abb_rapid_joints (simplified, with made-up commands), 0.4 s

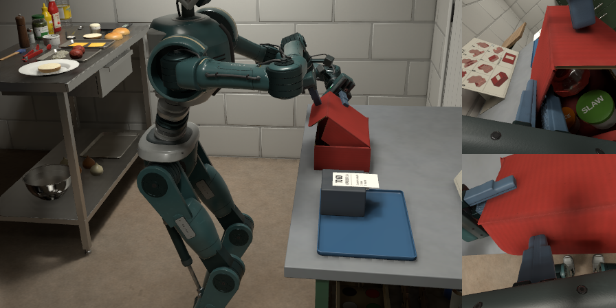R joints 92 22 -88 116 -109 78 -86, 415 27 160, 34 26 -90, 8 -97 -25, 0. L joints 47 48 -59 95 -43 41 -133, 497 69 132, 18 -97 -18, -61 4 -79, 8. Torso joints 412. Base. Camera 454 -1703 757, -17 90 -41, 99 16 -4
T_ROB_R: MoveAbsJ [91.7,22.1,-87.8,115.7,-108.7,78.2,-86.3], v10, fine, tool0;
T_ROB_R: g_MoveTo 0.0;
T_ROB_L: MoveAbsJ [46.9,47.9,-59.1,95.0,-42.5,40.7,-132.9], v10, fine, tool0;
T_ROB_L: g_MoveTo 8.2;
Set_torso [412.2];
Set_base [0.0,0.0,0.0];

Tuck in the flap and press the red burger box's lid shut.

T_ROB_R: MoveAbsJ [87.8,22.2,-91.1,113.7,-113.4,74.7,-87.3], v100, fine, tool0;
T_ROB_R: g_MoveTo 0.4;
T_ROB_L: MoveAbsJ [40.8,47.3,-55.0,96.3,-42.6,39.6,-144.1], v80, fine, tool0;
T_ROB_L: g_MoveTo 5.5;
Set_base [-0.1,0.2,0.0];
